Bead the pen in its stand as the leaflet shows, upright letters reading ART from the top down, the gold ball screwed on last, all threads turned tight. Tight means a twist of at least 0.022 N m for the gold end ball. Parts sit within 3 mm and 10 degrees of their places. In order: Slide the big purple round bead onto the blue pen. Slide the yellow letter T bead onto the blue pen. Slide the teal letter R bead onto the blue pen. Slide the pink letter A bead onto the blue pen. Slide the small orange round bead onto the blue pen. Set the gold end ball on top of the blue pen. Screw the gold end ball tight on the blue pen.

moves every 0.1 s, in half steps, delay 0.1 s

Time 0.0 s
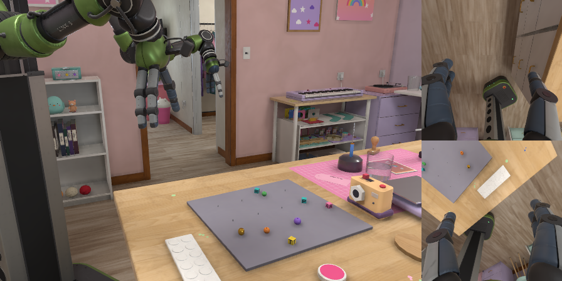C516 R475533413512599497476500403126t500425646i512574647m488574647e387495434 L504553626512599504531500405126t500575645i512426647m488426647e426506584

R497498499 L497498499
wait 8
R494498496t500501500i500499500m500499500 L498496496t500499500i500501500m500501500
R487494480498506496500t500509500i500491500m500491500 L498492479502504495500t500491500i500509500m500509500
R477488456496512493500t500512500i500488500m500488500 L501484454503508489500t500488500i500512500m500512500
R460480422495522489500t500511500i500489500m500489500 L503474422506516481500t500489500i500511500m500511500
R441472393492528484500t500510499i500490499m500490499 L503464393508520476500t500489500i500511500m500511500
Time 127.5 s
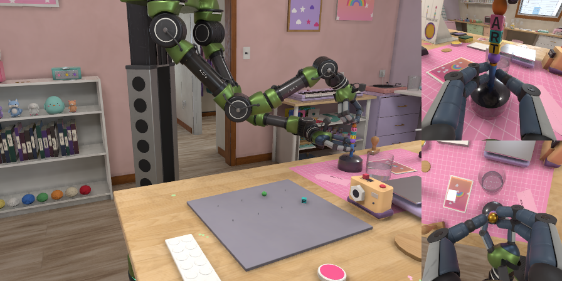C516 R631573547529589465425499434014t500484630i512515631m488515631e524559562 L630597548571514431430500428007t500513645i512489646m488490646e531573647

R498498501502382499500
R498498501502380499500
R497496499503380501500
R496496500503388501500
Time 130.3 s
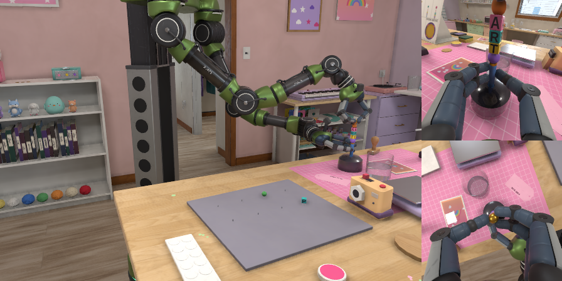C516 R632573546505589455401500488007t500488629i512512631m488511631e530553568 L630597548571514431431500428007t500513645i512489646m488490646e531573647

R498498501500498500500t500501500i500499500m500499500
R498498501500488500500t500501500i500499500m500499500
R498498501500456500500t500499500i500502500m500502500
R496500500500422500500t500497500i500503500m500503500
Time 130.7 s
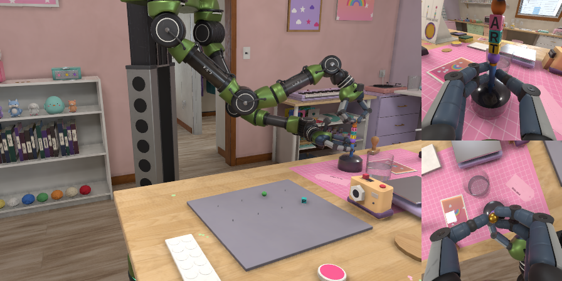C516 R632573546507589455401500484008t500487630i512513631m488512631e530553568 L630597548571514431431500428007t500513645i512489646m488490646e531573647

R496500500502398499500t500497499
R496498500502386499500i500502500m500502500
R496496502502382499500m500502500
R496496502502382499500
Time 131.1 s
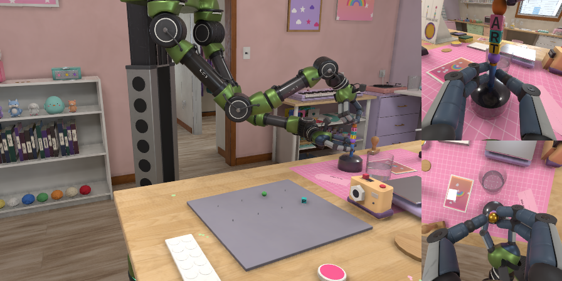C516 R632573547529589466425499433014t500484629i512516631m488515631e524559562 L630597548571514431430500428007t500513645i512489646m488490646e531573647

R496498502502382499500
R497498499502382499500
R497496499502380499500
R497496499503386501500
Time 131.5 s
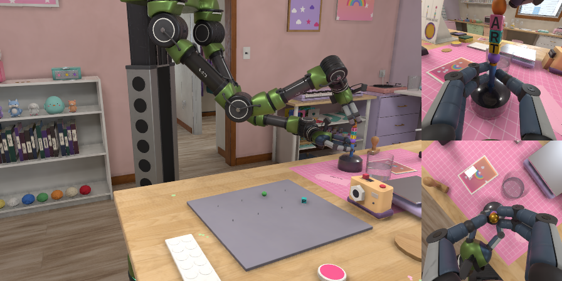C516 R632573547545589492484499401015t500484629i512516631m488516631e525557553 L630597548571514431431500428007t500513645i512489646m488490646e531573647

R496494500504418500500
Rt500499501
hold
hold
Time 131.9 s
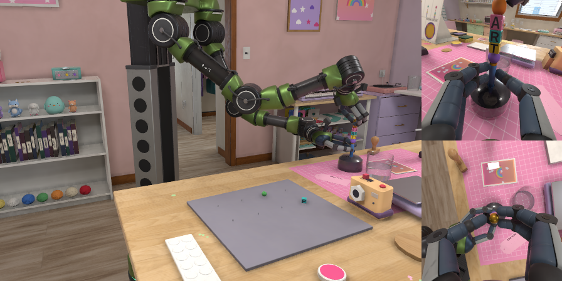C516 R632573548544589513528500404015t500484629i512516631m488516631e532548546 L630597548571514431431500428007t500513645i512489646m488490646e531573647

hold
hold
R499498503498504501500t500505500i500494500m500494500
R499498503498512501500
R499500503498542501500t500505500
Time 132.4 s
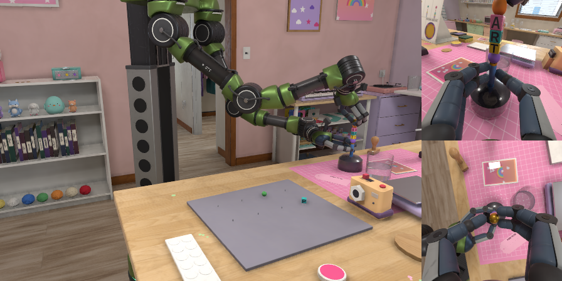C516 R632573548543589513528501404014t500484630i512515631m488515631e532547546 L630597548571514431431500428007t500513645i512489646m488490646e531573647

R499500503498578501500t500501499i500499499m500499499
R499500503498604501500t500503498i500498498m500498498
R499498503500614500500t500504497i500497498m500497497
R499498503499616498500t500503498
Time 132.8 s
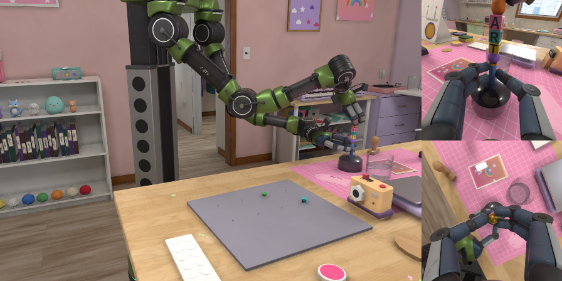C516 R632573547544590496493499400008t500487630i512512631m488512631e527554551 L630597548571514431431500428007t500513645i512489646m488490646e531573647

R501498502501618497500
R501498502498618496500m500497499
R501496502498618496500t500503499
R500496500498618496500
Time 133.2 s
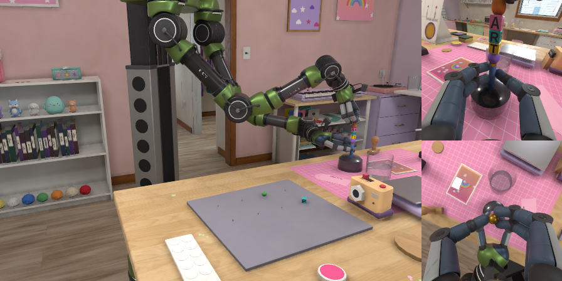C516 R632573547531590470431499427007t500488629i512512631m488512630e524558559 L630597548571514431431500428007t500513645i512489646m488490646e531573647

R500496500498612496500
R501496502496580497500
R499496503496544497500
hold
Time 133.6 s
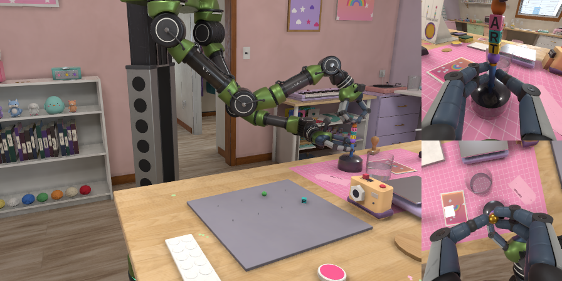C516 R632573546508590457402499481007t500488629i512512631m488512631e529554567 L630597548571514431431500428007t500513645i512489646m488490646e531573647

Ri500498499
Rt500502499
hold
Rt500501500i500499500m500499500
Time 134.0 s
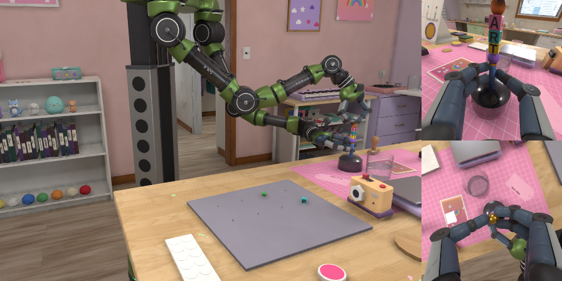C516 R632573546505589455401500488007t500487629i512512631m488512631e530553568 L630597548571514431431500428007t500513645i512489646m488490646e531573647

R497498499500496500500t500501500i500499500m500500501
R496498497500474500500t500499500i500502500m500502500
R495500498500440500500t500497499i500503499m500503499
R496500500500408500500m500503499
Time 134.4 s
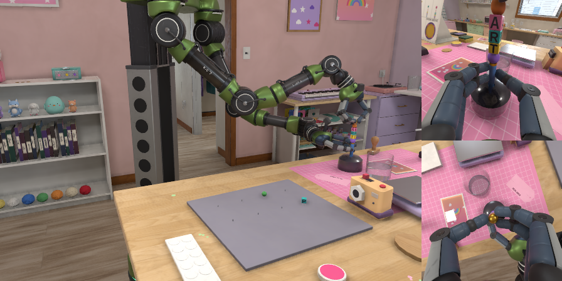C516 R632573546508589456402499480009t500486630i512513631m488513631e529554567 L630597548571514431430500428007t500513645i512489646m488490646e531573647

R496500500500390500500i500502500
R496498500501384497500t500499500
R498496501501382497500
R498496501502382499500
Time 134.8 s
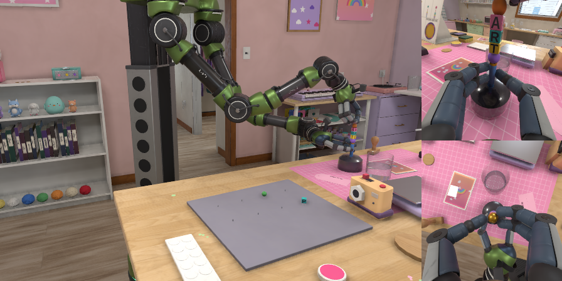C516 R632573547532589468431499427014t500484629i512515631m488516631e524559561 L630597548571514431430500428007t500513645i512489646m488490646e531573647

R498496501502382499500
R496496500503382501500
R496496500503380501500
R496496500504402500500
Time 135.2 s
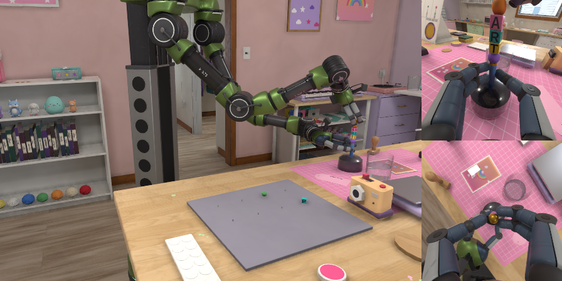C516 R632573547545589495493498400014t500484629i512515631m488516631e526556552 L630597548571514431431500428007t500513645i512489646m488490646e531573647

R496496500504438500500
hold
R496496502
hold
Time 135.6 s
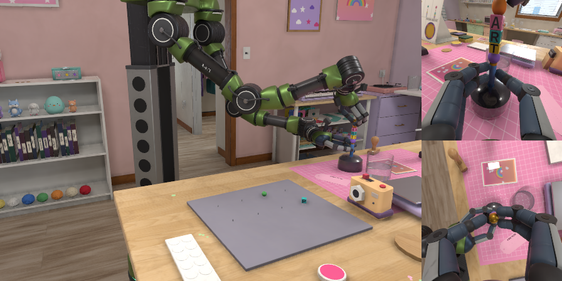C516 R632573548544589513528500404014t500484629i512515631m488516631e532548546 L630597548571514431431500428007t500513645i512489646m488490646e531573647

hold
R499498503498502501500t500504501i500495500m500496500
R499498503498510501500m500495500
R500498504498542501500t500505500i500495500m500495500
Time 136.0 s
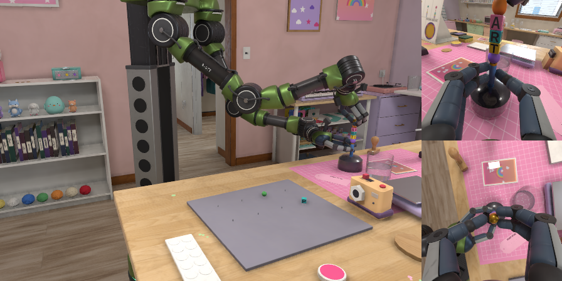C516 R632573548544589513528500404011t500486630i512514631m488514631e532547546 L630597548571514431431500428007t500513645i512489646m488490646e531573647

R499500503498578501500t500501500i500499500m500499500
R499500503500604500500t500502498i500498499m500499499
R499498503499614498500t500503497i500497498m500498498
R499498503499616498500
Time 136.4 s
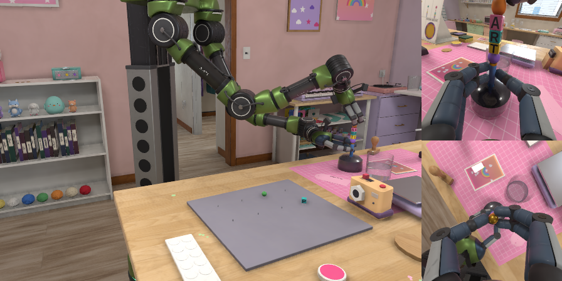C516 R632573547543590492485499401008t500487629i512512631m488513631e527554550 L630597548571514431431500428007t500513645i512489646m488490646e531573647

R501498502499618498500t500504498m500497498
R501496502499618498500t500503499m500497499
R501496502498618496500
R501496502498618496500
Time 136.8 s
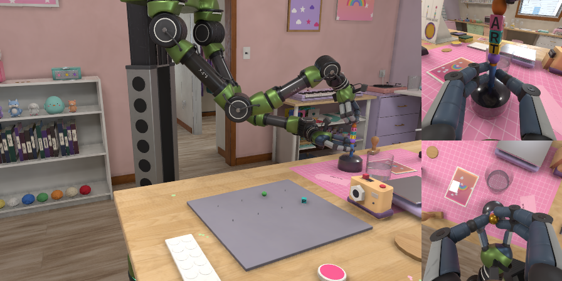C516 R632573547528590467426498433007t500488629i512511631m488513630e524558559 L630597548571514431431500428007t500513645i512489646m488490646e531573647

R500496500498612496500
R500496500498580496500
R498496501496544497500
R498496501
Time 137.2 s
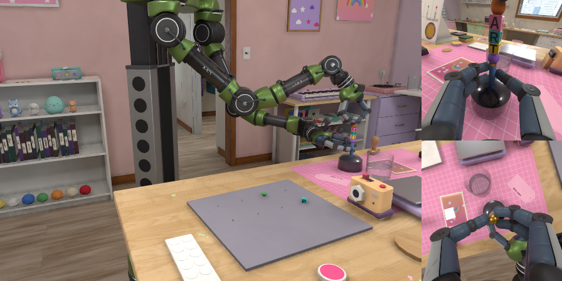C516 R632573546506590456401499484007t500488629i512511631m488513631e529554567 L630597548571514431431500428007t500513645i512489646m488490646e531573647

hold
hold
hold
R497498499500498500500t500502499i500499499m500498499
R495498498499488498500t500500499i500499500m500499500
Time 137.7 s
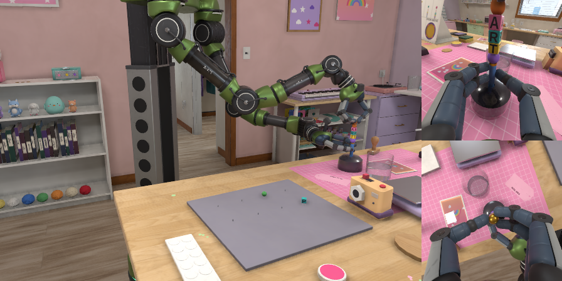C516 R632573546505589455401499488007t500488629i512511631m488513631e530553568 L630597548571514431431500428007t500513645i512489646m488490646e531573647

R495498498500456500500t500498500i500502500m500502500
R496498500500422500500t500497500i500503500m500503500
R496498500502398499500i500503500m500503500
R496498500502388499500
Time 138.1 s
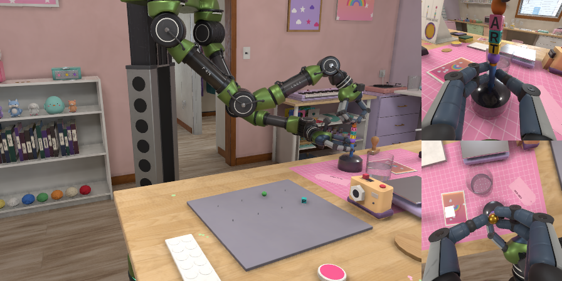C516 R632573546514589457405499468011t500486629i512513631m488514631e527556565 L630597548571514431430500428007t500513645i512489646m488490646e531573647

R496498500502384499500t500499500
R496496502502382499500
R496498502502380499500
R498496501502380499500
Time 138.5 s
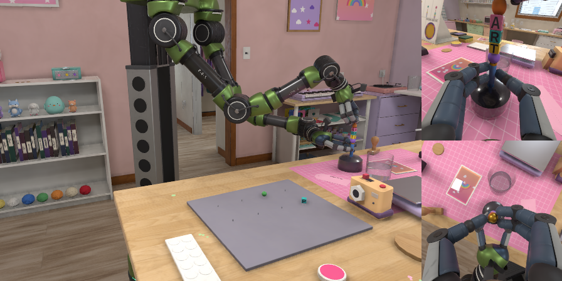C516 R632573547537589474445499417014t500484629i512515631m488516631e523559557 L630597548571514431430500428007t500513645i512489646m488490646e531573647

R497496499502380499500
R496496500504388500500
R496496500504420500500
hold
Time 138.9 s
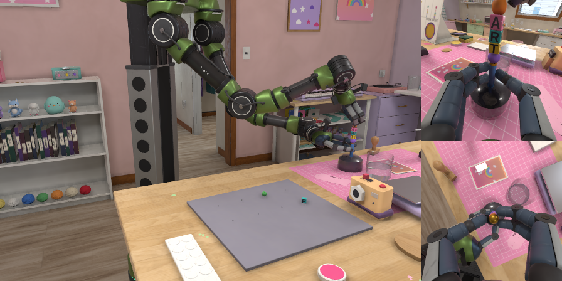C516 R632573548545589504510499401014t500484629i512515631m488516631e529552548 L630597548571514431431500428007t500513645i512489646m488490646e531573647

R496496502501484502500
hold
hold
R498498501500500500500
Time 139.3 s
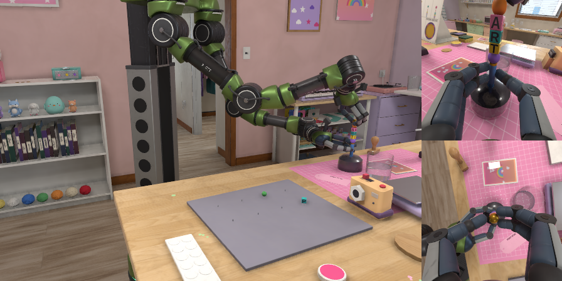C516 R632573548543589513529500404014t500484629i512515631m488516631e532547546 L630597548571514431431500428007t500513645i512489646m488490646e531573647

R498498501500502500500t500505500i500495500m500495500
R499500503500504500500
R499500503499526498500t500505500i500494500m500495500
R499500503499562498500t500500499i500499499m500499499
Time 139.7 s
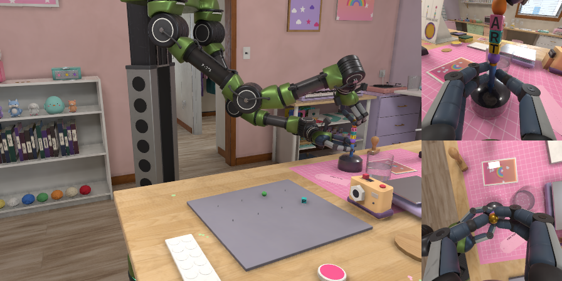C516 R632573548543589513527500404008t500487630i512512631m488513631e532547546 L630597548571514431431500428007t500513645i512489646m488490646e531573647

R499500503500594500500t500502498i500498498m500498498
R499500503500610500500t500503498i500498498
R499498503500616500500
R501498502499618498500m500498499
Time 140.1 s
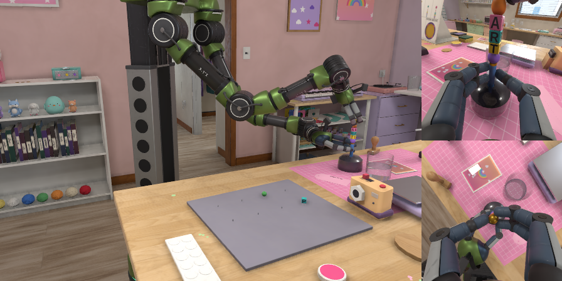C516 R632573547543590489476499403007t500488629i512512631m488512630e526555552 L630597548571514431431500428007t500513645i512489646m488490646e531573647

R501498502499618498500
R501498502498618496500
R500498500498618496500
R500498500498618496500
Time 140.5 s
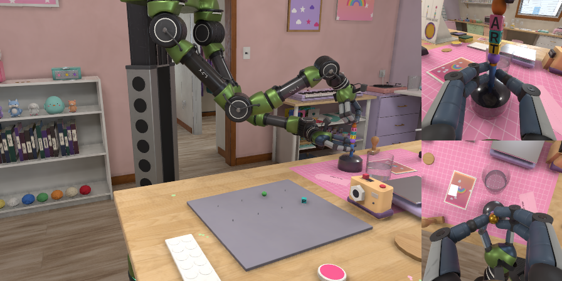C516 R632573547526590464420499440007t500488629i512512631m488513630e524558560 L630597548571514431431500428007t500513645i512489646m488490646e531573647

R500496500498598496500
R499496503496562497500
hold
hold
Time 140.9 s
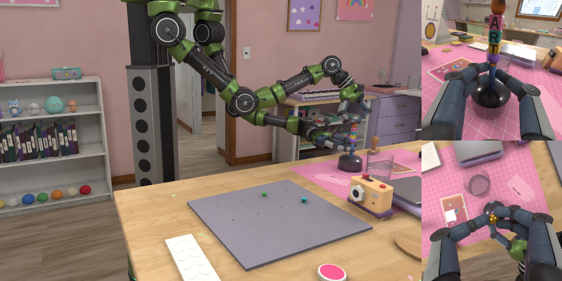C516 R632573546506589455401500487007t500488629i512512631m488513630e529554567 L630597548571514431431500428007t500513645i512489646m488490646e531573647

hold
R497498499
Rt500502499
R497498499502496499500t500501500i500499500m500499500
R496498497502488499500t500499500i500501500m500501500
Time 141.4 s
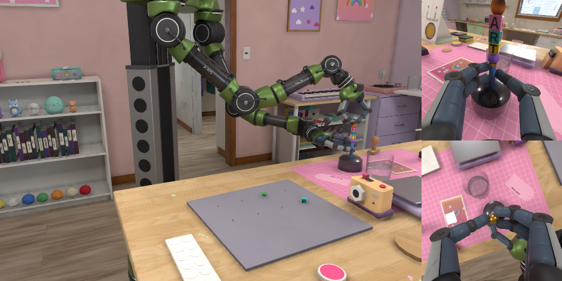C516 R632573546505589455401500488007t500488629i512512631m488513630e530553568 L630597548571514431431500428007t500513645i512489646m488490646e531573647

R495500498500456500500t500498500i500502500m500502500
R495500498500422500500t500497500i500503500m500503500
R496500500500398500500
R496498500502388499500m500501500
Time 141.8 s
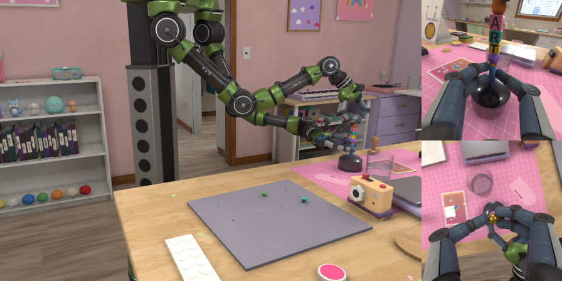C516 R632573546514589457405499468011t500486629i512514631m488514631e527556565 L630597548571514431430500428007t500513645i512489646m488490646e531573647

R496498502502384499500i500501500
R498496501502382499500
R498496501502380499500
R497496499502380499500
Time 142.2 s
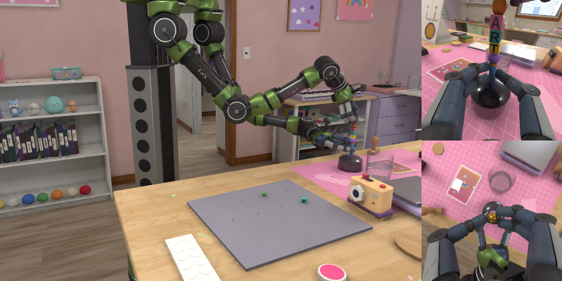C516 R632573547537589474445499417014t500484629i512515631m488515631e523559557 L630597548571514431430500428007t500513645i512489646m488490646e531573647

R496496500502380499500t500499500
R496496500503388501500
R496494500503420501500
R496494502503456501500
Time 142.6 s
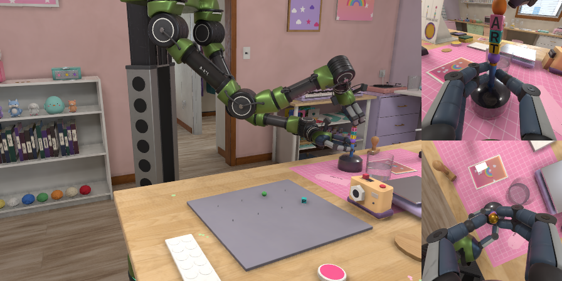C516 R632573547545589503510499401015t500484630i512515631m488515631e529552548 L630597548571514431431500428007t500513645i512489646m488490646e531573647

hold
R496498502
hold
hold
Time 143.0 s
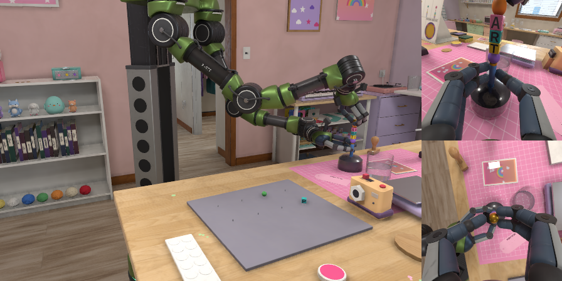C516 R632573548543589513529500404015t500483630i512515631m488515631e532547546 L630597548571514431431500428007t500513645i512489646m488490646e531573647

R498498501500504500500t500505500i500495500m500495500
R499498503500512500500
R499500503500544500500t500505500i500495500m500495500
R499500503500578500500t500501500i500499500m500499500
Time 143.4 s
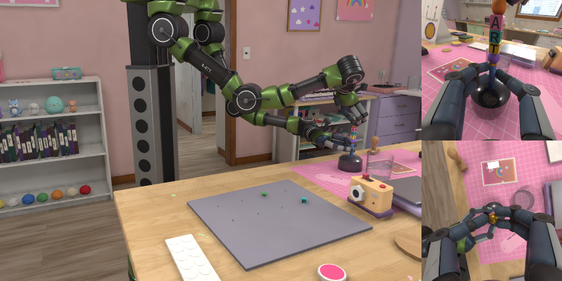C516 R632573548544589511525500403009t500487630i512512631m488512631e532548546 L630597548571514431431500428007t500513645i512489646m488490646e531573647

R499500503500604500500t500502498i500498498m500499498
R499498503499614498500t500503497i500497497m500498498
R501498502499618498500i500497498
R501498502499618498500t500503499m500497499
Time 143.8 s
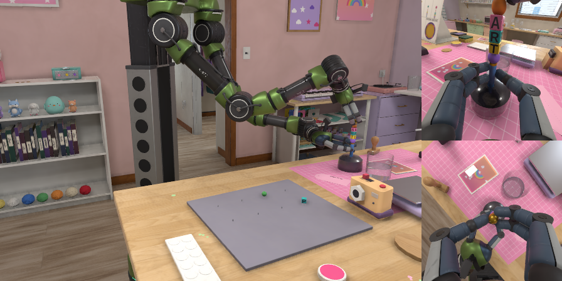C516 R632573547542590485468499405007t500487629i512512630m488512630e526556553 L630597548571514431431500428007t500513645i512489646m488490646e531573647

R501498502499618498500
R501496502498618496500
R501496502498618496500
R500496500498612496500
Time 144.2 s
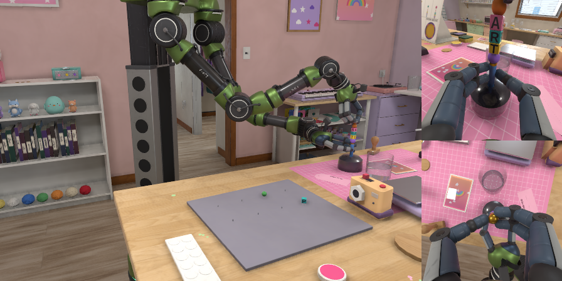C516 R632573546522590462415499447007t500487629i512512630m488512630e525558561 L630597548571514431431500428007t500513645i512489646m488490646e531573647

R501496502498580496500
R498496501496544497500
hold
hold
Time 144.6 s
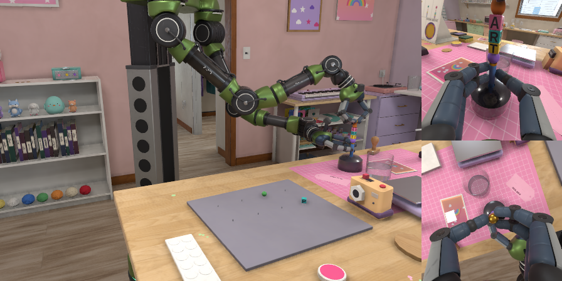C516 R632573546505589455401500488007t500487629i512512630m488512630e530553567 L630597548571514431431500428007t500513645i512489646m488490646e531573647

hold
hold
R498498501500498500500t500502499i500498499m500499499
R496498502500488500500t500499500i500499500m500499500
R496498502500456500500t500498500i500502500m500502500
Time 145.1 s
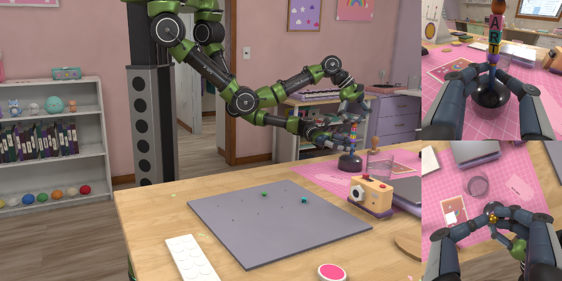C516 R632573546505589455401500488007t500487629i512512631m488512630e530553568 L630597548571514431431500428007t500513645i512489646m488490646e531573647

R496498500500422500500t500497500i500503500m500503500
R496498500502398499500i500503500
R496498500502388499500
R496498502502382499500t500499500m500501500
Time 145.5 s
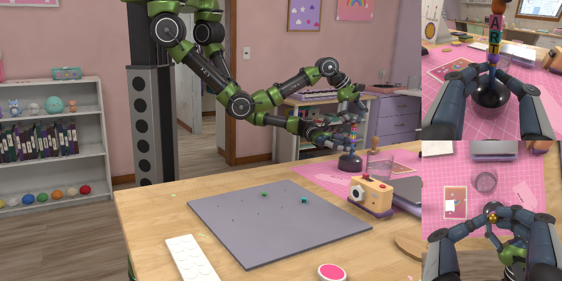C516 R632573547520589459411499454012t500485629i512514631m488514630e525558564 L630597548571514431430500428007t500513645i512489646m488490646e531573647

R498496501502382499500
R498496501502380499500
R496496500502382499500
R496496500502380499500 Lt500490496m500510496
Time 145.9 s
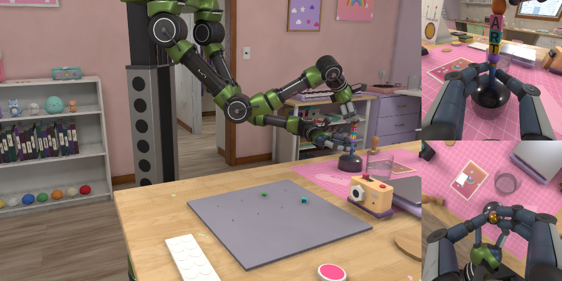C516 R632573547541589481460499408014t500484629i512515631m488515631e524558555 L630597548571514431430500428007t500513645i512489646m488490646e531573647

R496496500503388501500
R496496500504420500500
R496496502503456501500
hold
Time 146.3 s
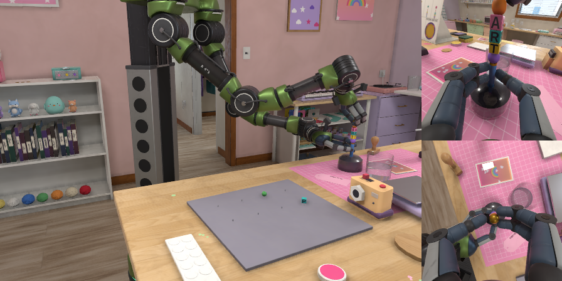C516 R632573548545589509522499402014t500484629i512515631m488515631e531549547 L630597548571514431431500428007t500513645i512489646m488490646e531573647

hold
hold
hold
R498498501500504500500t500505500i500495500m500495500
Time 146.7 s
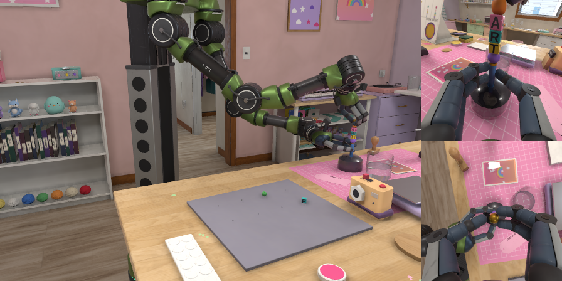C516 R632573548543589513529500404014t500484629i512515631m488515631e532547546 L630597548571514431431500428007t500513645i512489646m488490646e531573647

R498498501500512500500
R498500501500544500500t500505500i500495500m500498500
R499500503500578500500t500501499i500499499
R499500503500604500500t500502498i500498498m500498498
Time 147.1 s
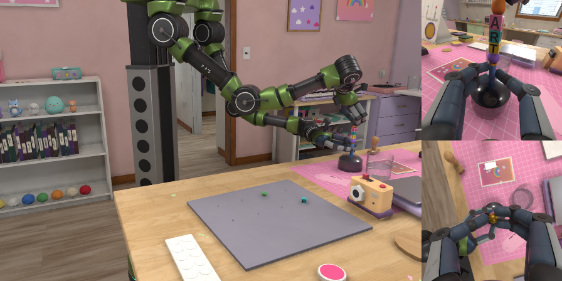C516 R632573548545589507515500401008t500487630i512512631m488512631e531549547 L630597548571514431431500428007t500513645i512489646m488490646e531573647

R499498503502614499500t500503498m500497498
R499498503502616499500i500497498
R501498502501618497500i500497499
R500498500499618498500
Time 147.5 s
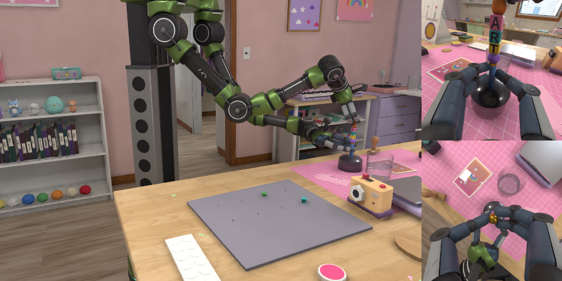C516 R632573547539590479452500412007t500488629i512512630m488512630e524558555 L630597548571514431431500428007t500513645i512489646m488490646e531573647

R500496500498618496500
R500496500496618497500
R501496502496612497500
R501496502496580497500
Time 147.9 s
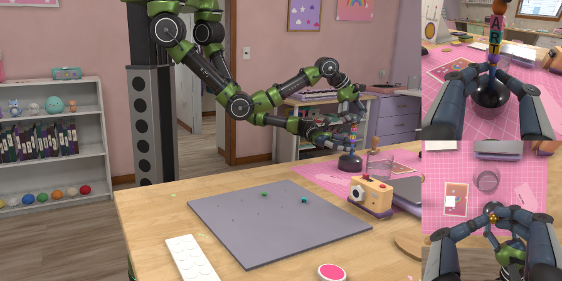C516 R632573546516590459407500462007t500488629i512512630m488512630e526557563 L630597548571514431431500428007t500513645i512489646m488490646e531573647

R499496503498544496500
hold
Rt500502499i500498499
hold
